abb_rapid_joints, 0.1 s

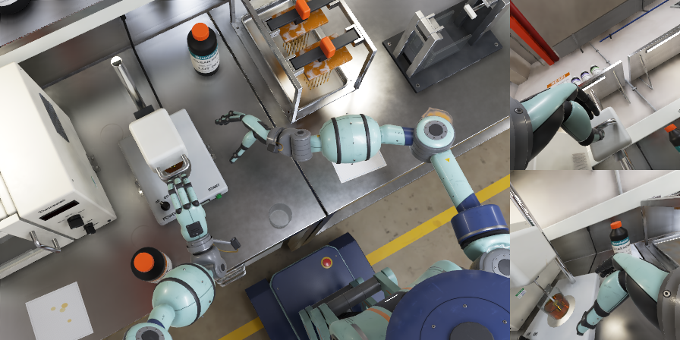R joints 79 18 -90 85 30 -37 124, 666 119 160, 15 80 -58, 99 -17 1, 96, tips 15 -10 124, 21 104 125, 4 104 125, -13 105 122. L joints -60 130 19 123 -50 -92 146, 585 274 270, 97 -12 -20, -20 3 -98, 27, tips 15 -26 124, 21 -67 125, 5 -68 125, -13 -69 122. Torso joints 434. Camera 249 270 1471, 23 -13 -97, -48 -88 1
T_ROB_R: MoveAbsJ [78.9,18.0,-90.4,85.2,29.6,-36.6,124.4], vmax, fine, tool0;
T_ROB_R: g_MoveTo 96.0;
T_ROB_R: Set_thumb [15.2,-10.4,123.6];
T_ROB_R: Set_index [21.2,104.2,124.7];
T_ROB_R: Set_middle [3.7,104.1,125.3];
T_ROB_R: Set_ring [-13.0,105.1,121.8];
T_ROB_L: MoveAbsJ [-60.0,129.7,19.0,123.5,-50.3,-91.6,145.6], vmax, fine, tool0;
T_ROB_L: g_MoveTo 27.0;
T_ROB_L: Set_thumb [15.0,-25.5,123.8];
T_ROB_L: Set_index [21.1,-67.3,125.3];
T_ROB_L: Set_middle [4.7,-67.8,124.7];
T_ROB_L: Set_ring [-12.7,-68.6,121.6];
Set_torso [433.6];

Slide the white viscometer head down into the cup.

T_ROB_R: MoveAbsJ [79.0,18.0,-90.4,85.1,29.8,-36.5,124.3], vmax, fine, tool0;
T_ROB_R: Set_thumb [15.6,-10.5,123.3];
T_ROB_R: Set_index [21.2,104.0,124.4];
T_ROB_R: Set_middle [3.8,104.9,125.3];
T_ROB_L: MoveAbsJ [-54.9,125.9,13.4,130.9,-53.5,-93.2,142.7], vmax, fine, tool0;
T_ROB_L: g_MoveTo 26.9;
T_ROB_L: Set_thumb [14.9,-25.5,124.8];
T_ROB_L: Set_index [21.1,-69.3,125.3];
T_ROB_L: Set_middle [3.7,-68.8,124.7];
T_ROB_L: Set_ring [-12.7,-69.6,121.6];
Set_torso [432.8];
